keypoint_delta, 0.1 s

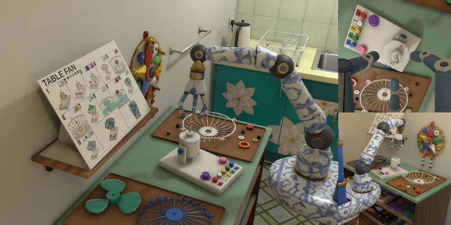R 114 741 1370, -7 98 -20, -76 8 65, 62, tips 0 -39 146, 34 19 147, -34 20 146. Base. Camera 1007, 1 47 88, 100 -2 0

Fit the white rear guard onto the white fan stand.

R532525561515471460537505461t500501500i500499500m500500500 B500500500
